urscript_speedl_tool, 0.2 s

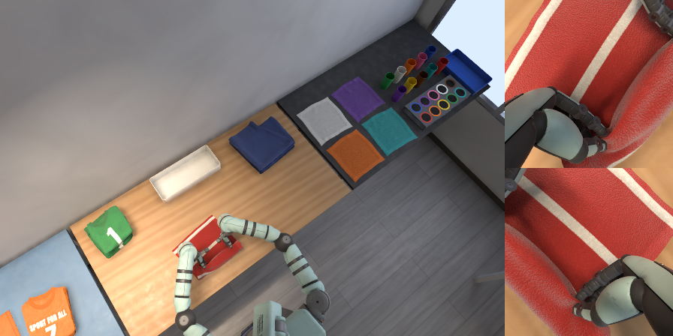R -15 1848 356, 41 67 -61, -49 73 47, 1, tips 13 33 104, 18 46 105, 3 46 104. L -144 1846 255, 47 68 -57, 31 -73 -61, 0, tips 13 -28 104, 22 -39 104, 4 -41 104. Base. Camera 2662, 5 92 39, 100 -5 0

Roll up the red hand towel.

speedl(in_tool([-0.004, 0.033, 0.006, 0.07, -0.01, -0.02]), a=5) # right
rq_move(255) # right
set_thumb([0.000, 0.000, 0.000]) # right
set_index([0.000, 0.000, 0.000]) # right
set_middle([0.000, 0.000, 0.000]) # right
speedl(in_tool([-0.002, -0.036, 0.010, -0.09, -0.03, 0.03]), a=5) # left
rq_move(255) # left
set_thumb([0.000, 0.000, 0.000]) # left
set_index([0.000, 0.000, 0.000]) # left
set_middle([0.000, 0.000, 0.000]) # left
set_base([0.000, 0.000, 0.00])
